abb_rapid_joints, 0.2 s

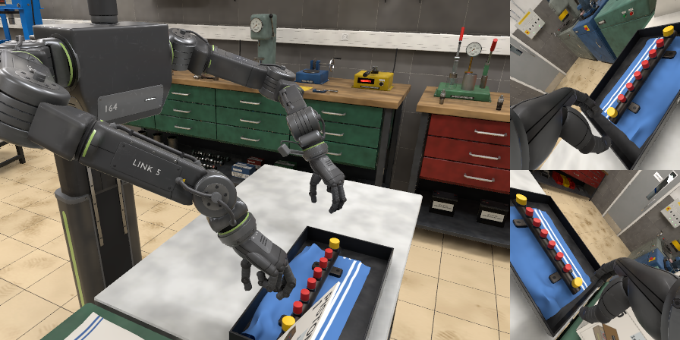R joints 90 31 -119 75 80 -32 28, 633 -143 145, -6 -4 -100, 89 44 -7, 43, tips 13 11 104, 20 67 105, 5 67 105, -9 34 55, -18 33 50. L joints 63 47 -79 97 46 -60 50, 574 195 148, -7 1 -100, -99 12 7, 43, tips 12 -11 104, 20 -67 105, 6 -67 106, -9 -34 55, -18 -33 50. Torso joints 816. Base. Camera 941 -593 603, -54 74 -40, 80 59 1
T_ROB_R: MoveAbsJ [89.9,30.5,-118.6,74.8,80.5,-31.8,28.1], vmax, fine, tool0;
T_ROB_R: g_MoveTo 43.3;
T_ROB_R: Set_thumb [12.5,11.4,104.2];
T_ROB_R: Set_index [19.9,67.0,105.3];
T_ROB_R: Set_middle [5.1,67.5,105.2];
T_ROB_R: Set_ring [-8.7,34.1,55.3];
T_ROB_R: Set_little [-17.7,33.1,49.7];
T_ROB_L: MoveAbsJ [62.8,47.0,-78.7,96.5,45.7,-60.1,49.9], vmax, fine, tool0;
T_ROB_L: g_MoveTo 43.3;
T_ROB_L: Set_thumb [12.3,-11.2,104.1];
T_ROB_L: Set_index [20.0,-67.1,105.0];
T_ROB_L: Set_middle [5.6,-67.1,105.7];
T_ROB_L: Set_ring [-8.6,-33.6,55.3];
T_ROB_L: Set_little [-18.2,-32.6,50.1];
Set_torso [816.3];
Set_base [0.0,0.0,0.0];

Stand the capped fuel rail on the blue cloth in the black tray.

T_ROB_R: MoveAbsJ [96.0,40.3,-119.2,89.0,80.5,-36.9,27.7], vmax, fine, tool0;
T_ROB_R: Set_thumb [12.7,11.3,104.3];
T_ROB_R: Set_index [19.9,66.9,105.1];
T_ROB_R: Set_middle [5.5,68.1,105.0];
T_ROB_R: Set_ring [-8.9,34.2,54.4];
T_ROB_R: Set_little [-17.4,33.1,49.9];
T_ROB_L: MoveAbsJ [63.8,55.4,-77.3,109.9,50.3,-65.7,50.0], vmax, fine, tool0;
T_ROB_L: g_MoveTo 43.7;
T_ROB_L: Set_thumb [12.6,-10.8,103.7];
T_ROB_L: Set_index [19.8,-67.9,105.0];
T_ROB_L: Set_ring [-8.6,-33.4,54.8];
T_ROB_L: Set_little [-18.0,-32.6,50.1];
Set_base [0.0,0.2,0.0];
